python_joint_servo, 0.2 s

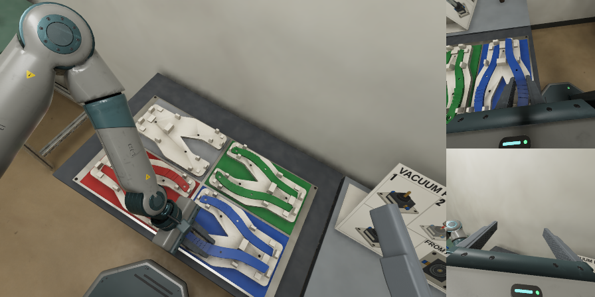R joints 70 60 8 138 -94 86 52, 457 -305 569, 87 50 -7, 47 -85 -24, 128. L joints 110 9 -132 134 19 -26 -96, 387 -114 48, 4 -64 -77, -100 -5 0, 30. Torso joints 721. Base. Camera 290 -113 803, 46 14 -88, 49 -86 13
right.servo_j([1.220, 1.039, 0.139, 2.412, -1.640, 1.504, 0.905])
right.gripper.move(0.128)
left.servo_j([1.918, 0.151, -2.306, 2.331, 0.329, -0.454, -1.678])
left.gripper.move(0.030)
torso.move(0.721)
base.move(0.000, 0.000, 0.000)

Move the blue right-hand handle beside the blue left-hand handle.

left.servo_j([1.917, 0.148, -2.304, 2.329, 0.331, -0.455, -1.676])
left.gripper.move(0.000)
